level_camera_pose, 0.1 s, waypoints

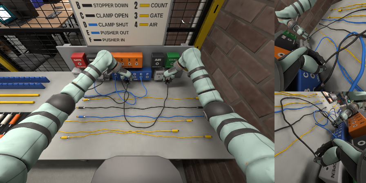R 197 481 457, 15 99 5, -99 15 8, 6, tips 13 30 104, 21 47 106, 5 49 105. L -65 482 455, 0 100 7, -100 0 -3, 6, tips 12 -31 105, 21 -48 105, 5 -50 105. Base. Head 0 45. Camera 551, 0 79 62, 100 0 0
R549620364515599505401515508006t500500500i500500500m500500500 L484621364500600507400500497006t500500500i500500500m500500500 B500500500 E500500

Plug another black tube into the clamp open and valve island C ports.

R550621366515599508401515496000t502518493i498491496m499492496 L485621366500600508400500498000t502479491i498509496m500510495 B501500500 E498497
